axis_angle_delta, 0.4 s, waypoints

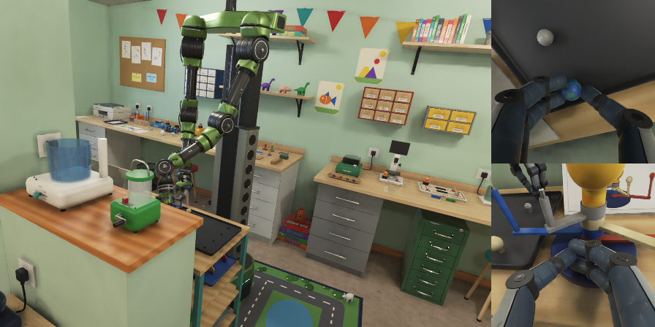R 358 30 793, 86 35 -36, 38 -93 0, 0, tips 0 -5 144, 12 4 146, -12 3 144. L 540 208 797, 4 -11 -99, 31 95 -9, 16, tips 0 17 145, 12 -16 146, -12 -16 147. Base. Camera 1191 1171 1443, -74 -61 -29, -66 75 11

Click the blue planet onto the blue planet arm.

right position: -0.2 -0.3 -0.7; rotation: -0.47 0.87 -0.14 1.0; gripper: 0.1; thumb: 0.0 0.0 -0.1; index: 0.0 0.0 0.0; middle: 0.0 0.2 0.2
left position: -5.8 -3.1 6.9; rotation: 0.02 0.01 -1.00 6.6; gripper: 0.1; thumb: 0.0 -0.5 -0.1; index: 0.0 0.5 -0.1; middle: 0.0 0.5 -0.1
base: 0.0 0.0 0.0
